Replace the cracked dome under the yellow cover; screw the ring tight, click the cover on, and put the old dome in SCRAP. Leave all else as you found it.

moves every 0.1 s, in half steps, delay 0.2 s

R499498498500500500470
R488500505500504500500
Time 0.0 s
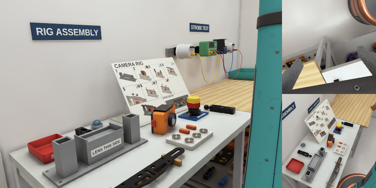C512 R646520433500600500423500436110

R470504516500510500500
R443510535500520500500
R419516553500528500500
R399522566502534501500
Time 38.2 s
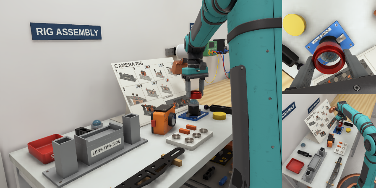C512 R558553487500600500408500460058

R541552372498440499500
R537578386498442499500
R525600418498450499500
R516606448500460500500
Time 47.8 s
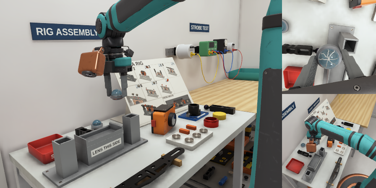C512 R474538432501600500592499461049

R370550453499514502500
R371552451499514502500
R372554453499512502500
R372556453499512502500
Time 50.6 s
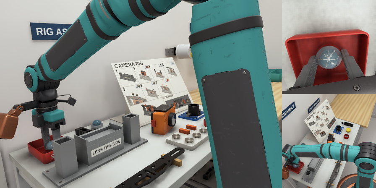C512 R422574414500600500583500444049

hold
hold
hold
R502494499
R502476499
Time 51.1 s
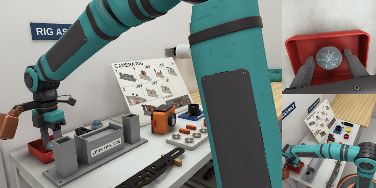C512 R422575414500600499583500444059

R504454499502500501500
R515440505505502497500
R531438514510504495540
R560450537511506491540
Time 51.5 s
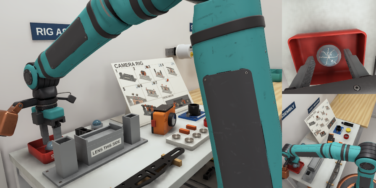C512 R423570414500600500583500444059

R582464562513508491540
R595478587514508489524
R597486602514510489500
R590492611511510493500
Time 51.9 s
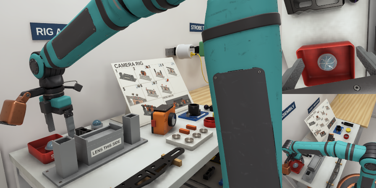C512 R431564420504600506581500441110

R584498615506510495500
R574500621503510497500
R568502623502510499500
R553504614502508499500
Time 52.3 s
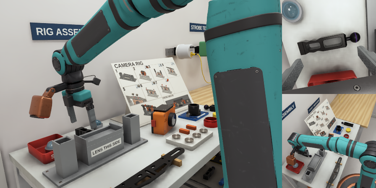C512 R445563437508599510578500437110

R538504601502508501500
R521502577
R509500555
R503498532501502498500
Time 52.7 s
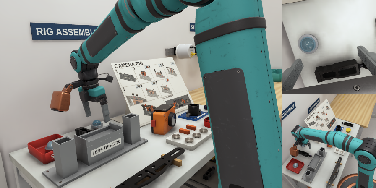C512 R453564455509599510575500433110

hold
hold
R500498500
hold
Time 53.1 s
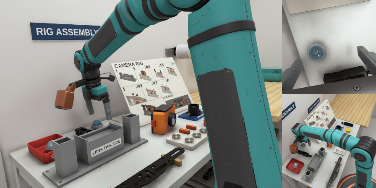C512 R454564461510599510574499433110

hold
hold
hold
R499498498
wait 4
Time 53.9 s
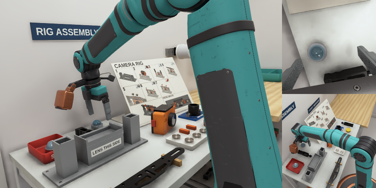C512 R453564461510599510574499433110

R499512504
R495526509
R495538509
R498540508
R499536502
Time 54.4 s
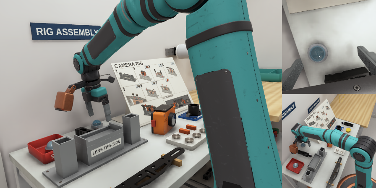C512 R453566461510599510574499433110

R500532500
R501528498
R501524498
R501516498
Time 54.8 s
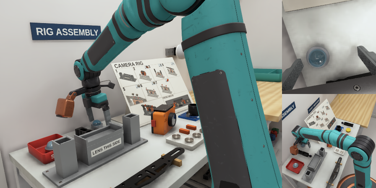C512 R452573462510599510574499433110

hold
hold
R502498499500500500492
hold
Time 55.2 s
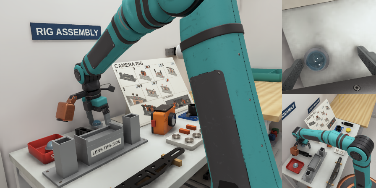C512 R452575462510599510574499433110

R502498499500500500492
R501498498502500501492
R501498498502500501492
R501498498500500500492
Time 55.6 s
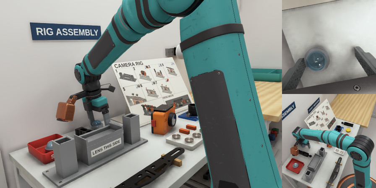C512 R453575462510599510574499433094

R500498500500500500492
R500498500500500500492
R500498500500500500492
R501496498500500500492
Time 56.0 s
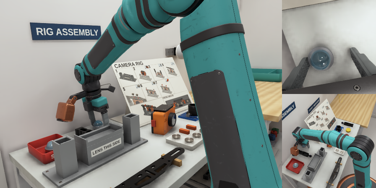C512 R452575462510599510574500433078

R501498498500500500492
R501498498500500500492
R501498498500500500492
R502498499499500502492
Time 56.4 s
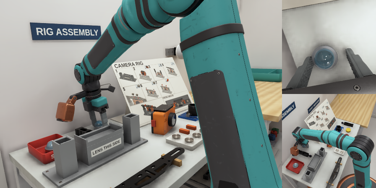C512 R452575462510599510574500433062

R502496499499500502492
R502496499500500500492
R501496498500500500492
hold
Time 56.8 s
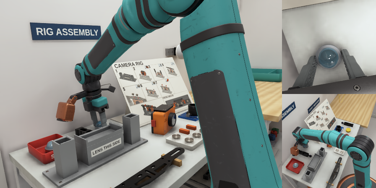C512 R453575462509599510574500432049

hold
R501498498500500500492
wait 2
R503474497
R511446493502502501500
R534418479502504501500
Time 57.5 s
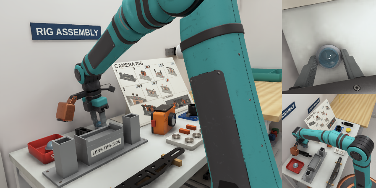C512 R452575462510599510574499433048

R562404462500508500500
R592404452500510500500
R611410450500512500500
R625422454500512500500
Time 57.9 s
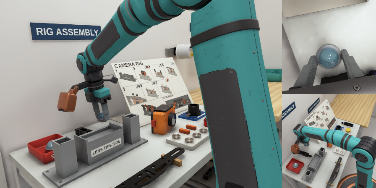C512 R460562458509599510572500430048

R631428460501512498500
R638434471501512498500
R642440480501512498500
R645446491499512498500
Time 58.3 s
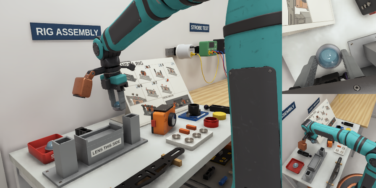C512 R480550451510599510567500426048

R646450502499510498500
R648456515499512498500
R649462526501512498500
R647470540501512498500
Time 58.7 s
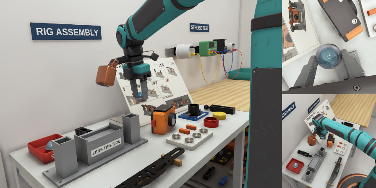C512 R499543451510599508563500422048

R646476550501512498500
R639486565501512498500
R636494576501512498500
R626506588501510498500
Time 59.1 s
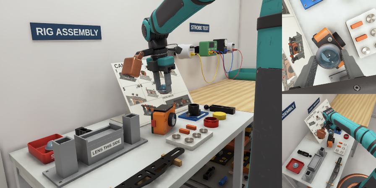C512 R525538458511599507557500418048

R619518596501510498500
R609534604501512498500
R597548607501512498500
R581566606502512499500
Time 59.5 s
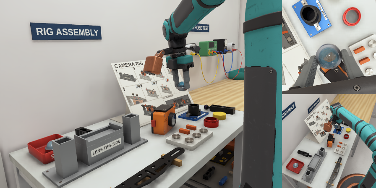C512 R541540470512599507553500415048

R564580599502510501500
R545584574502508501500
R527576548500506500500
R513550525
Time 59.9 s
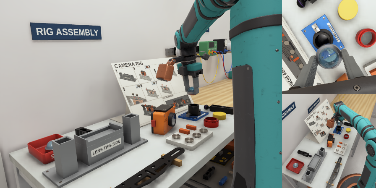C512 R554550487512599506548500412048

hold
R499508502
hold
hold
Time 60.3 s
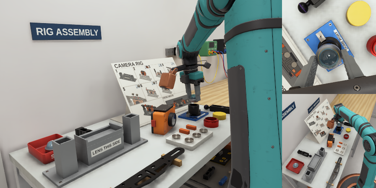C512 R557558491512599506546499411048

hold
R499508498
R497516497502502501500
R497520497502510501500
R499516498500520500500
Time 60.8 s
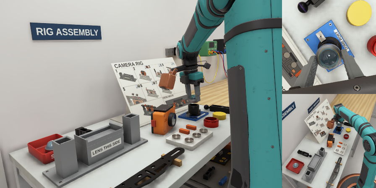C512 R556559491512599506546500411048

R501510498500530500500
R501508498500536500500
R501508498500536500500
R499508498500532500500
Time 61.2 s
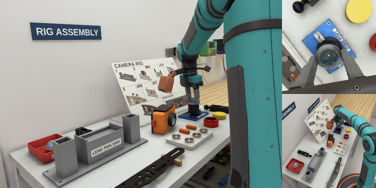C512 R556562491513599504536500407048

R499504498500522500500
hold
hold
hold
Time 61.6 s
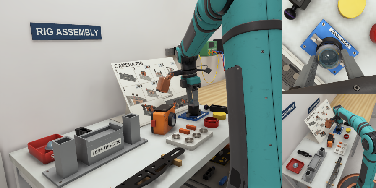C512 R556563491513599502520500402048

hold
R501500498500500500519
hold
hold
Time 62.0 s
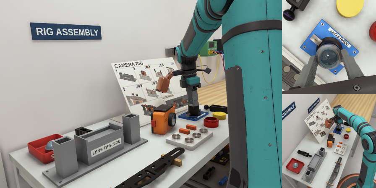C512 R556563491513599502519500402048

hold
R501492498
R499472498501500502500
R499446496500504506513
R500414487501518511500
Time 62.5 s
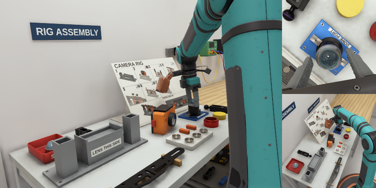C512 R556564491513599502519499402067

R506396475502538513500
R514414446502552513500
R525448416502560513492
R534500393500566513500
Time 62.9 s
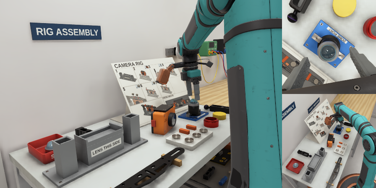C512 R556554490509600502511501401080

R537540384500568513495
R538570386499570510500
R536582394500568506513
R531574411499558502500
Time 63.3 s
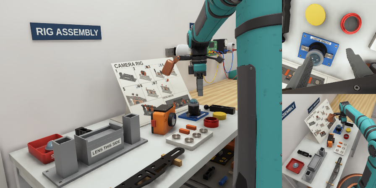C512 R561550476502600500477501403067

R523560432500544500500
R513536458500528500500
R506518479
hold
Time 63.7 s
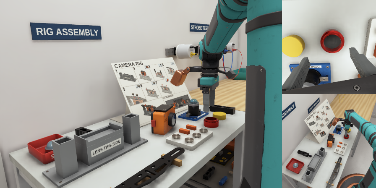C512 R566562462500600500446500416080

hold
hold
hold
hold
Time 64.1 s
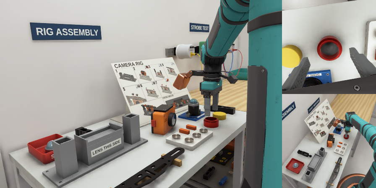C512 R567565459500600500441500419080

hold
R499514496
R499532496
R499552496
R499560496
R499554496
R499540498
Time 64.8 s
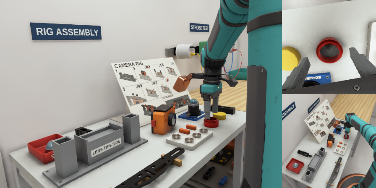C512 R567570459500600500441500419080

R499524498
hold
hold
R501498498500500500460
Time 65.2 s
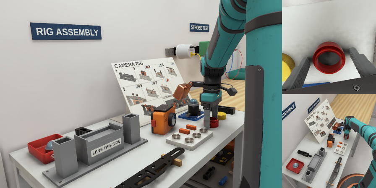C512 R567577459500600500441500419080

R501498498500500500460
R501498498500500500460
R501498498500500500460
R501498498500500500490
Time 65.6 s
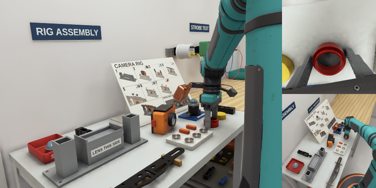C512 R567577459500600500441500419058

R501498498500500500490
R499498498500500500490
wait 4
R501476498
R501452498500502500500
R498418506500512500500
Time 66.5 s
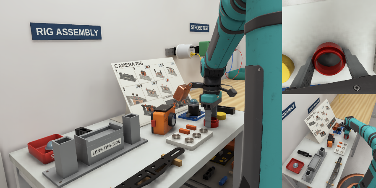C512 R567577459500600500441500419058

R495396515500526500500
R486390540500538500500
R478396565500546500500
R470418591500552500500
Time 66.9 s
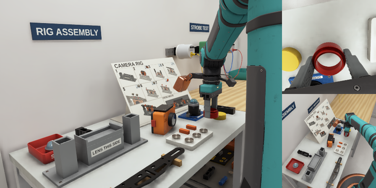C512 R566563461499600500433499426058

R465440609500554500500
R460466618500552500500
R461484616501550498500
R467500595502542499500
